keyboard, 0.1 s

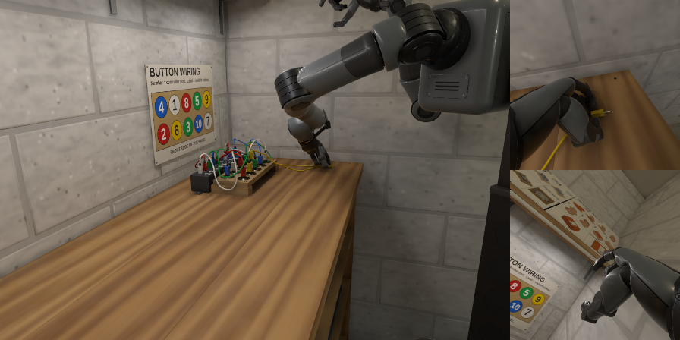R 253 -176 1302, -75 57 33, -53 -82 22, 43, tips 17 6 119, 27 87 120, 6 44 75, -13 40 67. L 268 363 1323, 44 88 -17, -18 -10 -98, 8, tips 17 -29 108, 25 -63 108, 6 -44 75, -13 -40 67. Base. Camera 1226, -1 27 96, 100 2 0

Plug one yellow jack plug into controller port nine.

L> a1 f2 s1 x1
